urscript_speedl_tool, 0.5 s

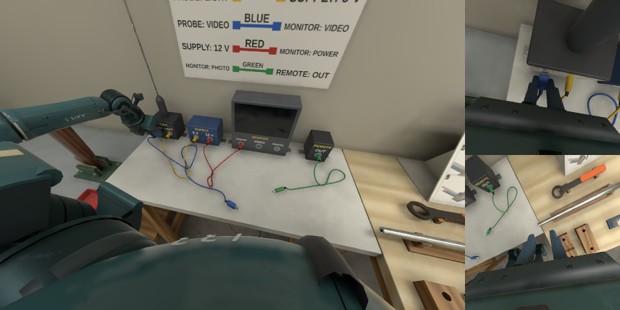R 391 206 100, 15 94 30, 90 -1 -44, 29. L -323 409 518, 10 90 42, 97 0 -23, 17. Base. Head 26 46. Camera 1297, 0 72 70, 100 0 0

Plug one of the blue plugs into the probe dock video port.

speedl(in_tool([0.000, 0.000, 0.000, 0.00, 0.00, 0.00]), a=5) # right
rq_move(188) # right
speedl(in_tool([0.028, -0.001, 0.011, 0.00, 0.02, 0.00]), a=5) # left
rq_move(255) # left
set_base([0.000, 0.000, 0.000])
set_head([0.00, 0.00])
